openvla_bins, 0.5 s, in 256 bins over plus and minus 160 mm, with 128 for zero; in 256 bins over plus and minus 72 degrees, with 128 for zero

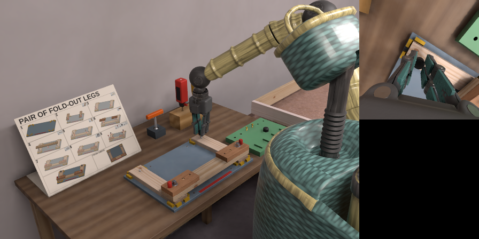R 90 40 1627, 4 89 45, 84 22 -50, 20. Camera 862, -5 -89 -46

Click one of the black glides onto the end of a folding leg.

129 136 133 128 128 128 20
